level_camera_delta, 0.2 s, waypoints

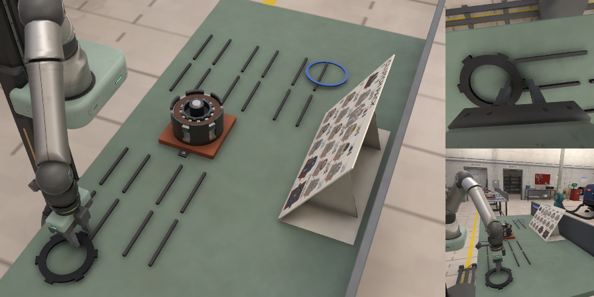R -363 1158 815, 5 100 3, 42 -5 91, 37. Base. Camera 1178, -1 73 69, 100 1 0

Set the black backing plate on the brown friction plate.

R500500500500500500479
